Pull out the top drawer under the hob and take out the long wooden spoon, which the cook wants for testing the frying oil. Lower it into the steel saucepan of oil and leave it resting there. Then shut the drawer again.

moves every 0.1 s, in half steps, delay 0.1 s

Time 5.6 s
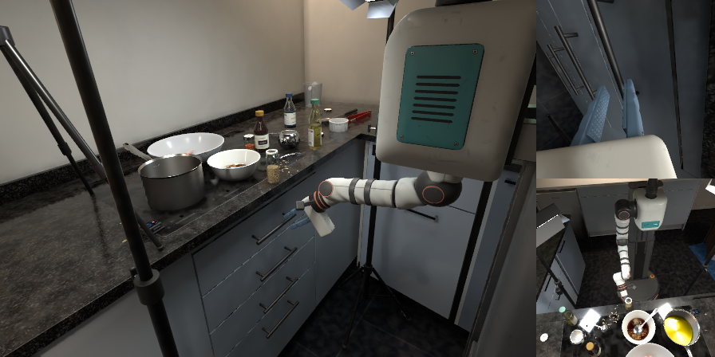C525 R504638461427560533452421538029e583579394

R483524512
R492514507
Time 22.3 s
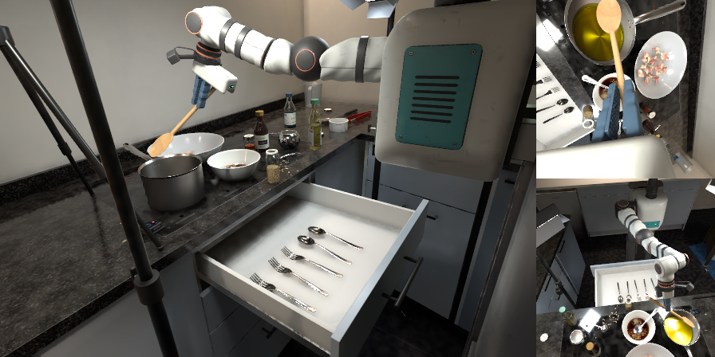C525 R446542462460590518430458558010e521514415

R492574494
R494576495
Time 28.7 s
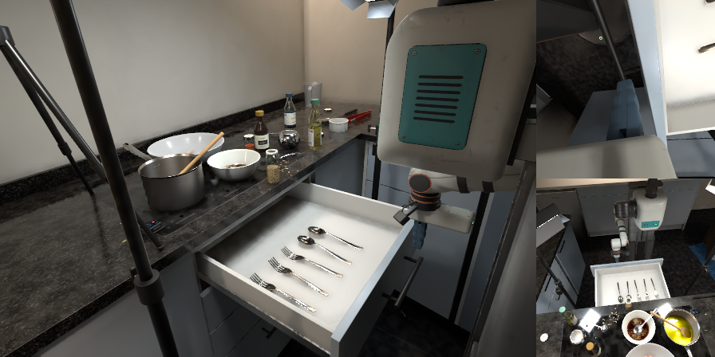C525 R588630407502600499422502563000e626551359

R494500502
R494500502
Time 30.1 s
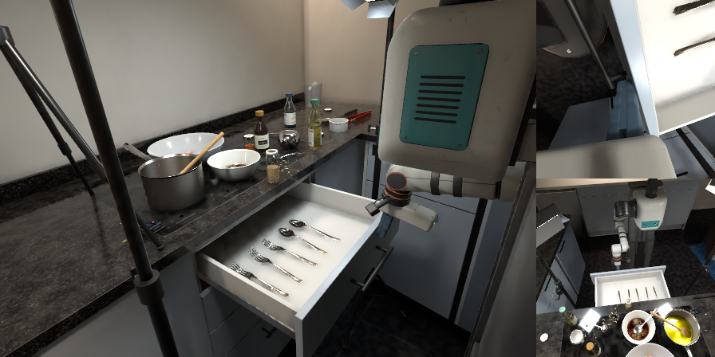C525 R567631424482597514424478561000e618563367

R417502565515500521500
R415502565515500521500
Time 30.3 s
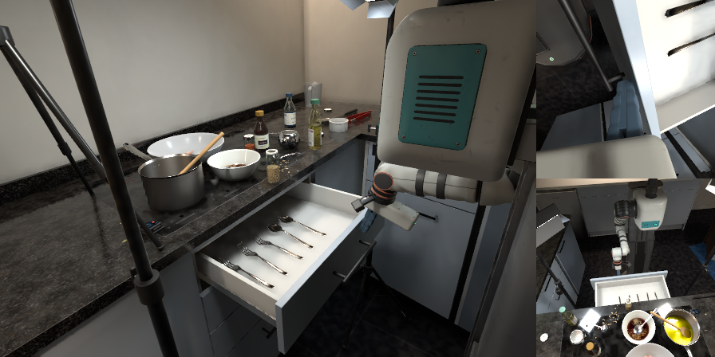C525 R557631432475595519427468560000e614567370

R415502565514500519500
R417502565513500517500
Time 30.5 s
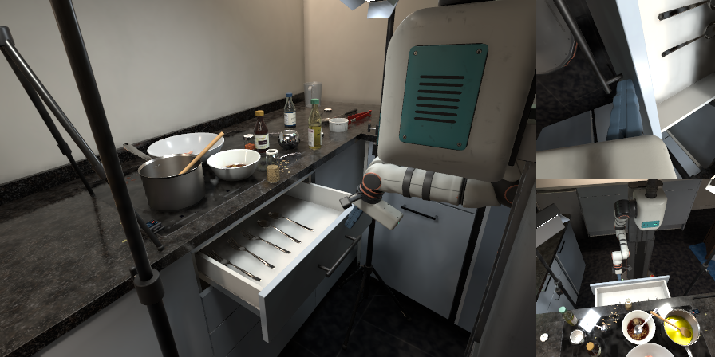C525 R548631439467591524430459558000e609571375

R417502565513500517500
R419502564513500515500
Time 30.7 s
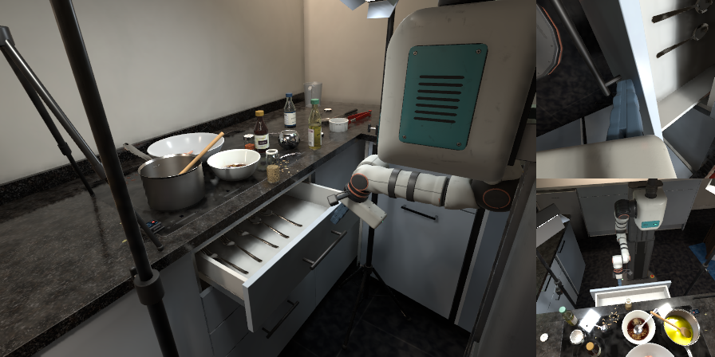C525 R539632446461587529433452556000e603575379

R419502562511500515500
R419504562511500515500
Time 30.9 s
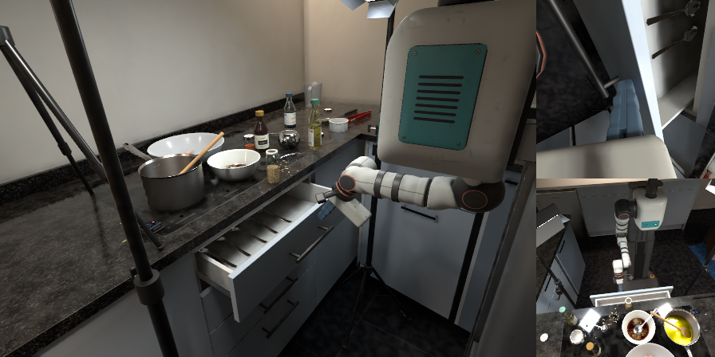C525 R530632453456583533436445553000e596577383

R422504561510502514500
R429504555510502512500
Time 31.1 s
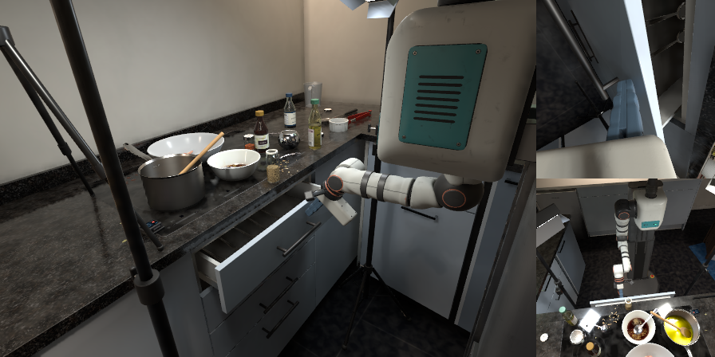C525 R521632460450579537440438551000e590579388

R439502546507500510500
R454502535507500510500
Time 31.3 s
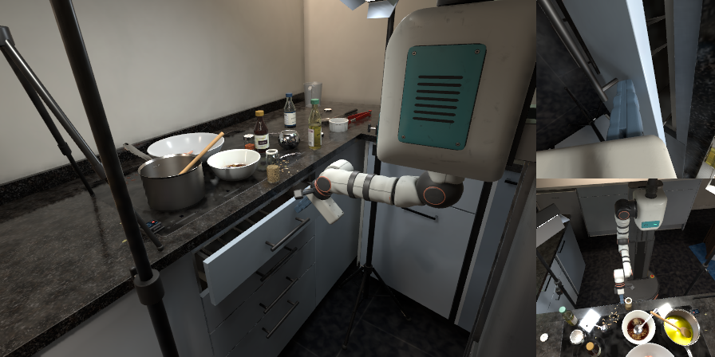C525 R513633467447574540443433549000e583579393

R466502525507500510500
R476502516507500508500
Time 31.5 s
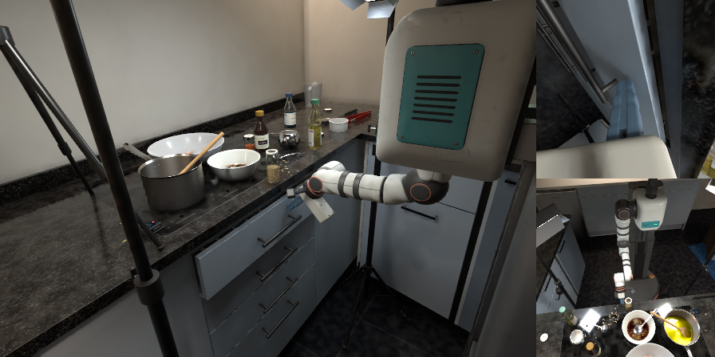C525 R507633471444571542446430546000e579579396

R483502512506500506500
R491500505506500505500
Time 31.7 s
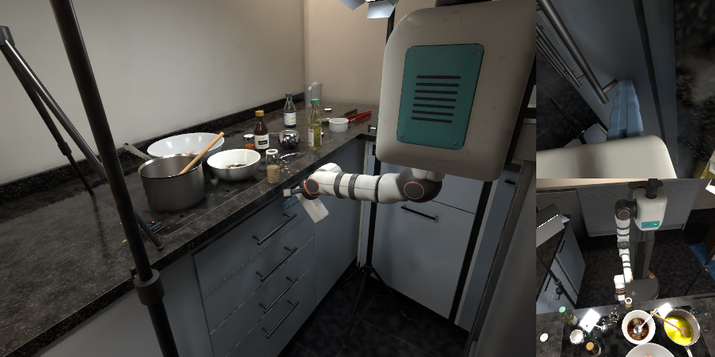C525 R504633474441568544449427545000e577579398

hold
hold
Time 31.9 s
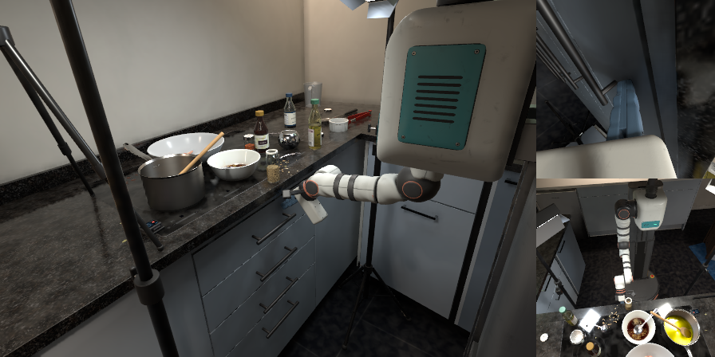C525 R504633474440566545450425543000e576579398

R512482490
R530462476500500500540
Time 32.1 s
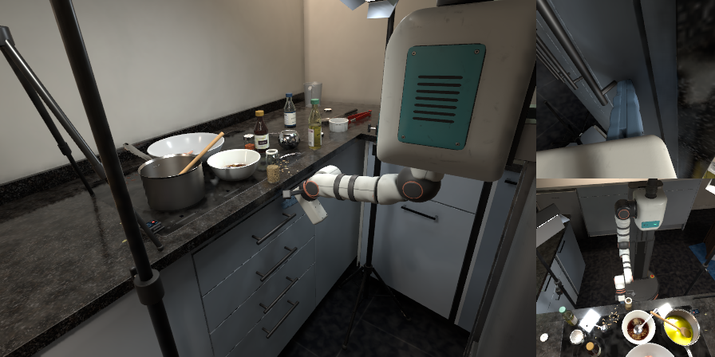C525 R504633474440566545450425543000e576579398

R552452457500500500540
R565448447500500500540
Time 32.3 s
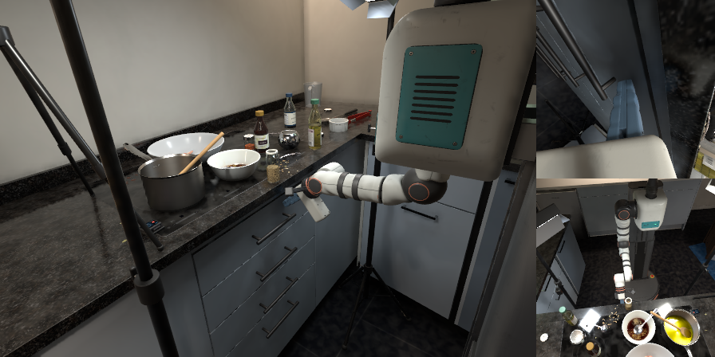C525 R506629472440566545450425543000e581579395

R572450441500500500540
R571458439500500500540
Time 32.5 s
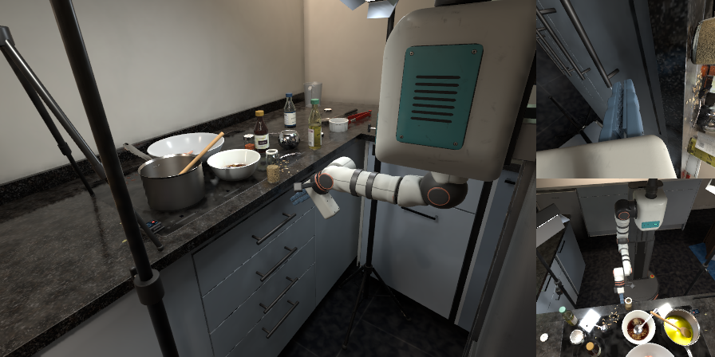C525 R514623467440566545450425543015e589579389

R558470449500500500540
R541480464500500500540
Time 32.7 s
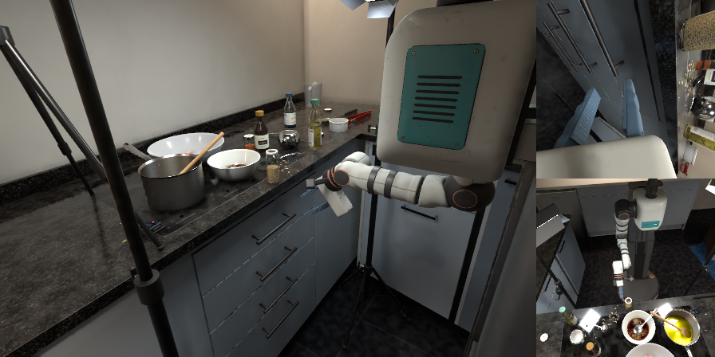C525 R522618460440566545451425543055e597577383

R521492481500500500522
R506498492
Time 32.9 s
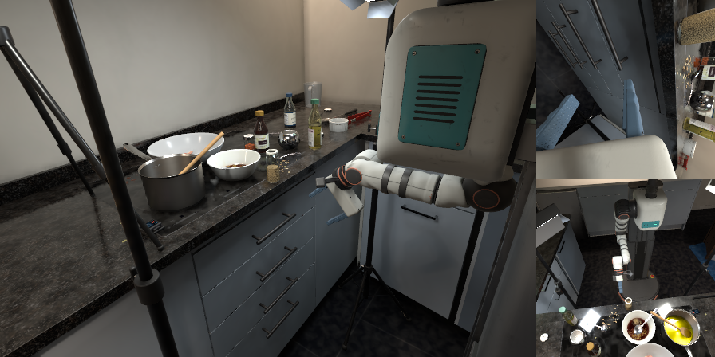C525 R527616456440566545451425544096e603575379

hold
hold
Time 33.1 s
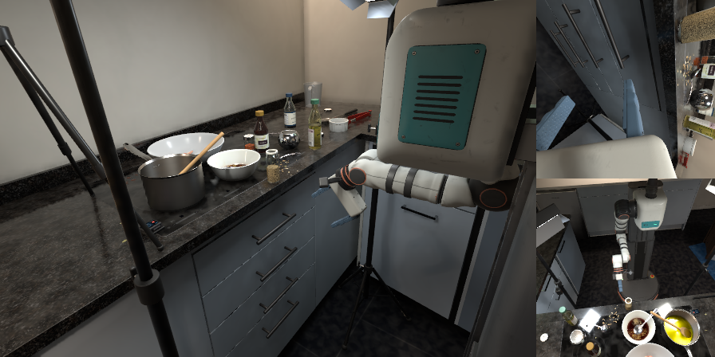C525 R528616455440566545451425544096e604574379

hold
hold
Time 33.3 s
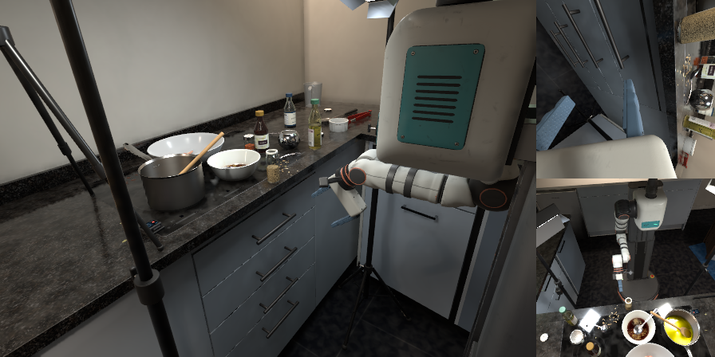C525 R528616455440566545451425544096e604574379

R499502498
R501502498
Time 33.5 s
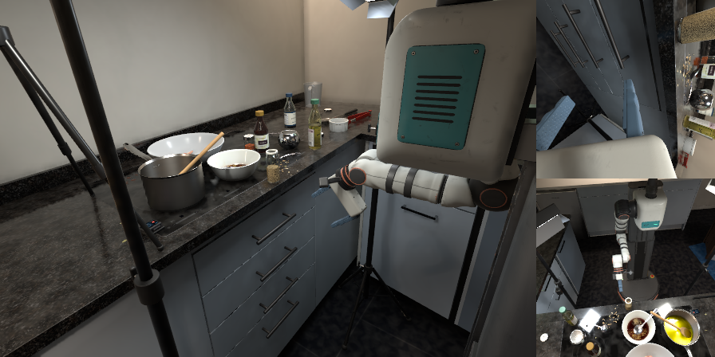C525 R528616455440566545451425544096e604574379

hold
hold
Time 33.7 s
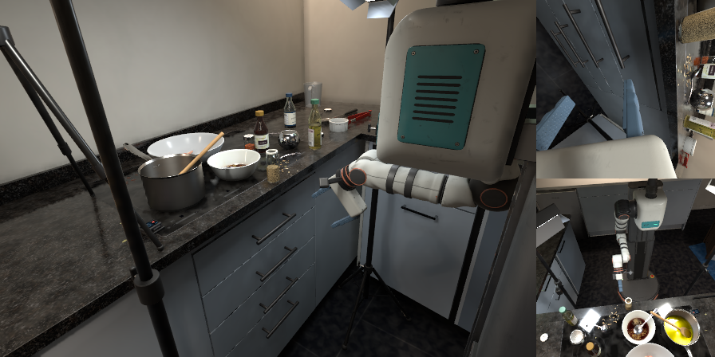C525 R528616455440566545451425544096e604574378

hold
hold
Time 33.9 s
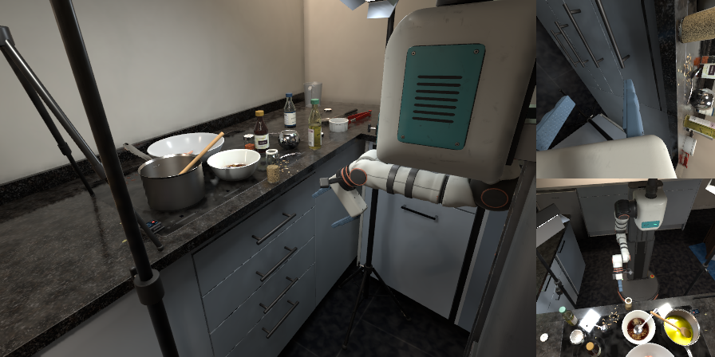C525 R528616455440566545451425544096e604574378

hold
hold
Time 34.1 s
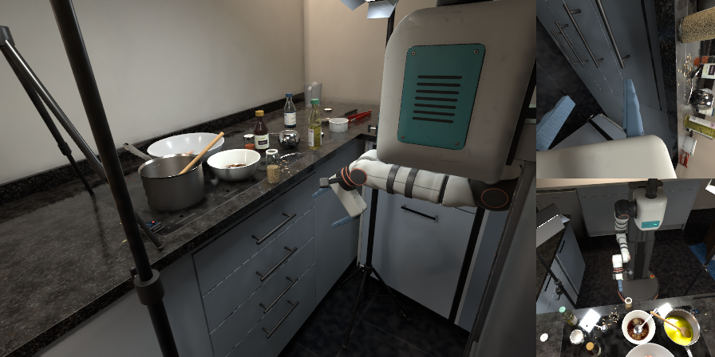C525 R528616455440566545451425544096e604574378

hold
hold
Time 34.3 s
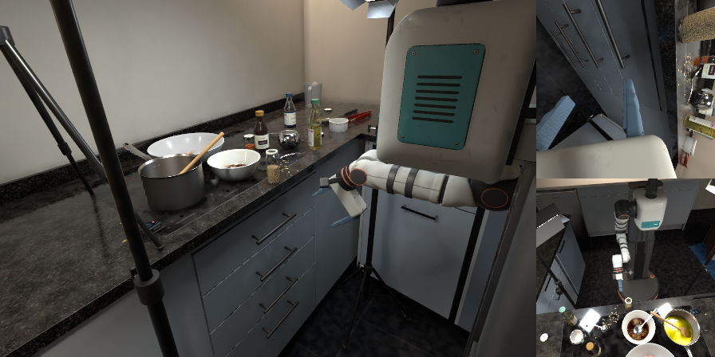C525 R528616455440566545451425544096e604574378

hold
hold
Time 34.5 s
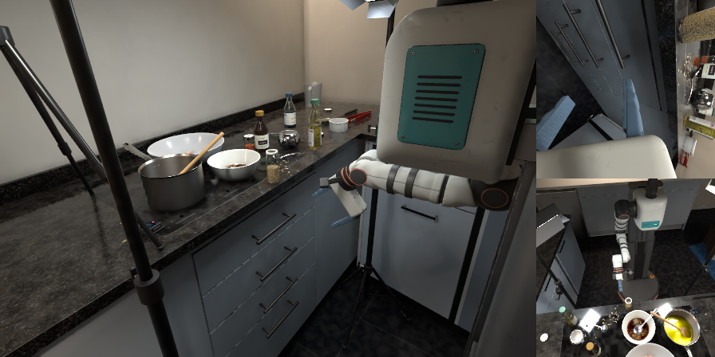C525 R528616455440566545451425544096e604574378

hold
hold
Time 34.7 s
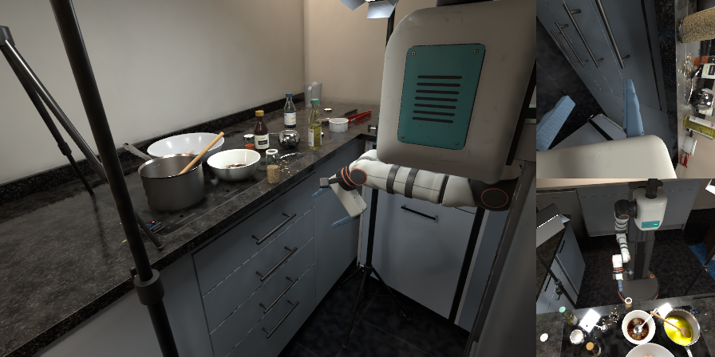C525 R528616455440566545451425544096e604574378

hold
hold
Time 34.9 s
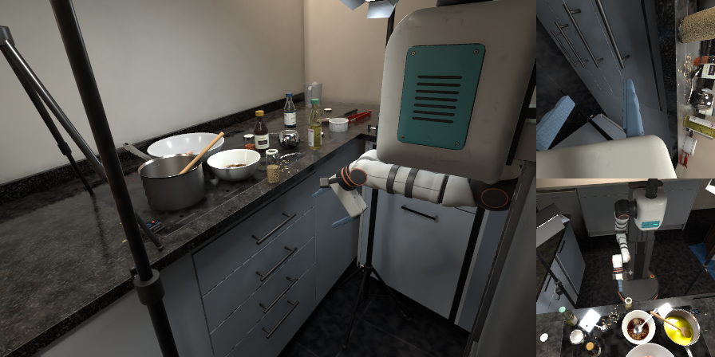C525 R528616455440566545451425544096e604574378

hold
hold
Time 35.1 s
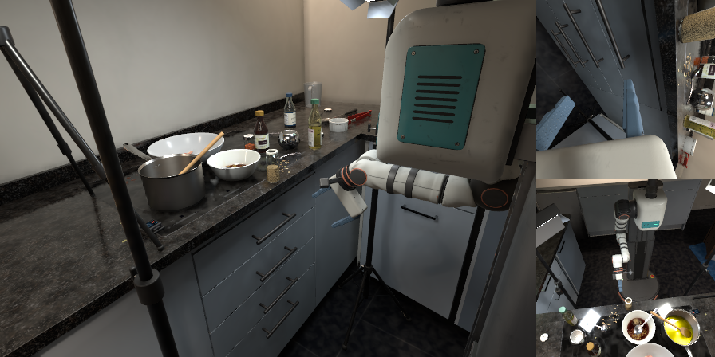C525 R528616455440566545451425544096e604574378

done
